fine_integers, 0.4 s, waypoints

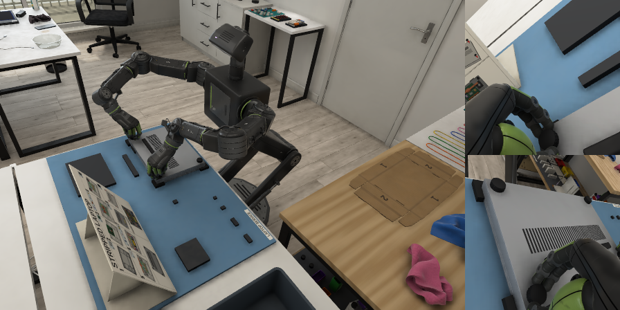R 449 -191 55, 0 -1 -100, -68 73 -1, 19, tips 15 29 124, 24 64 125, 6 63 125, -10 40 65, -22 39 59. L 448 104 55, -1 0 -100, -100 -8 1, 18, tips 16 -29 124, 24 -63 125, 6 -62 125, -10 -40 63, -21 -39 57. Base. Camera 782 1019 954, -47 -61 -64, -83 56 7
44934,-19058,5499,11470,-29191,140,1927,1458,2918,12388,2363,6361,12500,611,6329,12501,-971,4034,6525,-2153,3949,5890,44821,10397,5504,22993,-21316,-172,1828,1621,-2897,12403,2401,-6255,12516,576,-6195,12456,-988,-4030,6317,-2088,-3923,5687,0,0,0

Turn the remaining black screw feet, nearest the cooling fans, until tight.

44925,-19033,5487,262,-31443,55,350,1586,4116,12116,2257,5791,12337,647,5721,12316,-968,4030,6063,-2000,3951,5472,44707,10352,5413,13806,-28118,-114,295,1521,-4197,12103,2251,-5647,12365,603,-5683,12327,-986,-4029,5937,-2056,-3928,5354,-6,-3,0
